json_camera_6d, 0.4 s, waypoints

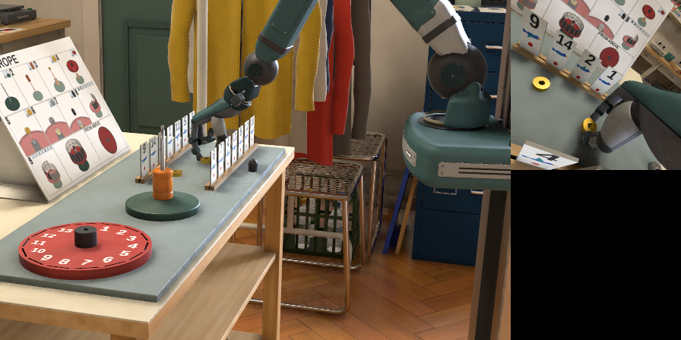R -109 -31 1900, -6 98 21, -89 -15 43, 11, tips 15 28 124, 16 65 124, 7 44 63. Camera 541, 2 -96 -28
{"arm": {"position": [-0.109, -0.031, 1.900], "rotation": [-0.447, 0.158, -0.881, -0.893, -0.146, 0.427], "gripper": 0.011, "thumb": [0.015, 0.028, 0.124], "index": [0.016, 0.065, 0.124], "middle": [0.007, 0.044, 0.063]}}

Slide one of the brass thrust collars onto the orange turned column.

{"arm": {"position": [-0.120, -0.058, 1.829], "rotation": [-0.340, 0.174, -0.924, -0.939, -0.118, 0.323], "gripper": 0.009, "thumb": [0.016, 0.030, 0.124], "index": [0.016, 0.064, 0.124], "middle": [0.007, 0.044, 0.066]}}
